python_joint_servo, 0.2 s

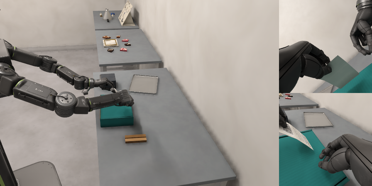R joints 63 44 -61 49 111 -57 -19, 647 -301 125, -15 51 -85, 96 27 0, 3, tips 12 31 104, 20 47 105, 5 47 105, -8 33 56, -18 33 50. L joints 61 -1 -85 70 -27 -46 89, 631 -185 172, 68 -29 -68, -60 31 -74, 0, tips 12 -35 104, 20 -45 104, 5 -44 104, -9 -36 47, -18 -36 43. Torso joints 797. Base. Camera 118 -1327 945, 45 71 -54, 86 -52 3
right.servo_j([1.101, 0.763, -1.071, 0.848, 1.945, -1.000, -0.324])
right.gripper.move(0.003)
right.move_thumb(0.012, 0.031, 0.104)
right.move_index(0.020, 0.047, 0.105)
right.move_middle(0.005, 0.047, 0.105)
right.move_ring(-0.008, 0.033, 0.056)
right.move_little(-0.018, 0.033, 0.050)
left.servo_j([1.058, -0.023, -1.475, 1.224, -0.464, -0.808, 1.554])
left.gripper.move(0.000)
left.move_thumb(0.012, -0.035, 0.104)
left.move_index(0.020, -0.045, 0.104)
left.move_middle(0.005, -0.044, 0.104)
left.move_ring(-0.009, -0.036, 0.047)
left.move_little(-0.018, -0.036, 0.043)
torso.move(0.797)
base.move(0.000, 0.000, 0.000)

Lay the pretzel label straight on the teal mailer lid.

right.servo_j([1.103, 0.764, -1.073, 0.854, 1.942, -0.999, -0.317])
right.gripper.move(0.004)
right.move_thumb(0.013, 0.031, 0.104)
right.move_little(-0.018, 0.032, 0.050)
left.servo_j([1.053, -0.116, -1.484, 1.099, -0.501, -0.775, 1.594])
left.move_thumb(0.013, -0.043, 0.101)
left.move_index(0.019, -0.041, 0.103)
left.move_middle(0.005, -0.038, 0.101)
left.move_ring(-0.009, -0.036, 0.046)
